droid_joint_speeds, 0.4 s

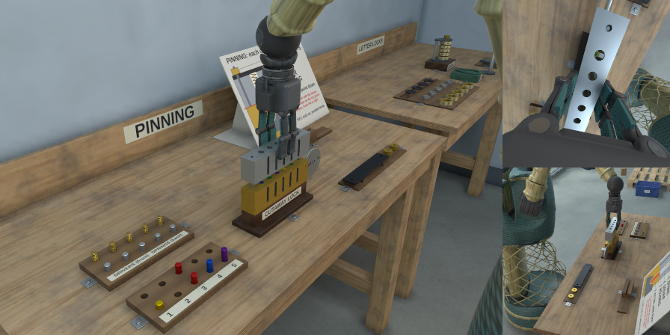R joints 159 -9 -35 120 25 -51 -118, 557 -435 169, 0 0 -100, -94 33 0, 38. Torso joints 500. Camera 303 390 564, 32 -83 -46, -94 -35 -1

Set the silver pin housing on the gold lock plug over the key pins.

[-0.03, 0.02, 0.01, 0.02, 0.02, 0.05, -0.01, 0.75, 0.001]
